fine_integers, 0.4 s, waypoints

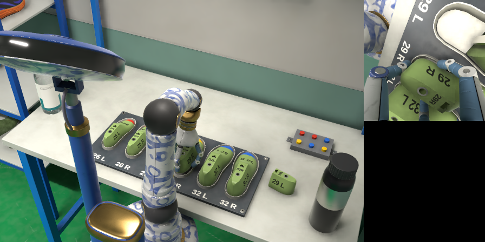R 304 36 48, -26 0 -97, 97 -1 -26, 61, tips 0 -39 146, 34 18 146, -34 18 146. Base. Camera -656 -405 1156, 69 32 -65, 42 -91 1
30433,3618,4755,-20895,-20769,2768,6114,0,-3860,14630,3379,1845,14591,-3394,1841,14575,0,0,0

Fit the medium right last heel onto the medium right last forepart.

30496,3541,6899,-20916,-20780,2817,6594,0,-4110,14666,3594,1977,14619,-3618,1969,14603,-1,11,2
